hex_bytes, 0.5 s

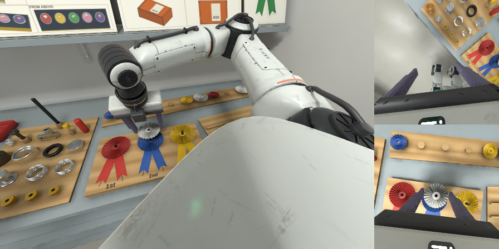R -145 341 316, -8 95 29, 97 0 25, 81. L -367 167 -43, 0 100 0, 35 0 94, 128. Base. Head -52 46. Camera 415, 0 72 70, 100 0 0

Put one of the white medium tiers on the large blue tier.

7377FE84C800800800681800800800800800800000800800800800800
